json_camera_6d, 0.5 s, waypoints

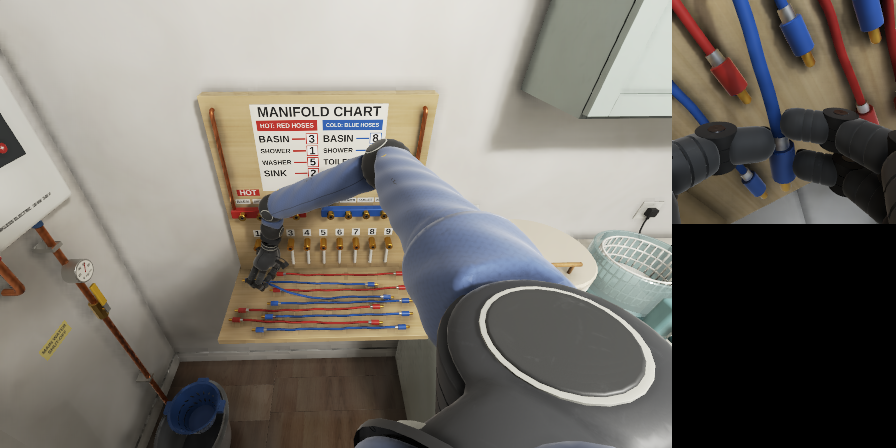R -277 231 1188, -23 82 53, -50 36 -78, 6, tips 0 -17 159, 15 6 160, -15 17 160. Base. Head -48 37. Camera 968, 0 -80 -60
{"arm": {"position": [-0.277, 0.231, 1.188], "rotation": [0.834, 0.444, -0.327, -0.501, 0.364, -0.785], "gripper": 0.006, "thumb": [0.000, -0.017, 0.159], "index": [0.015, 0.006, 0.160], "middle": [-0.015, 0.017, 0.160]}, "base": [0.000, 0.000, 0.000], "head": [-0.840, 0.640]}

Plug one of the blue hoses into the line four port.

{"arm": {"position": [-0.218, 0.186, 1.172], "rotation": [0.408, 0.627, -0.663, -0.843, -0.019, -0.537], "gripper": 0.000, "thumb": [0.000, -0.004, 0.150], "index": [0.015, -0.004, 0.154], "middle": [-0.015, 0.005, 0.154]}, "base": [0.000, 0.000, 0.000], "head": [-0.840, 0.640]}
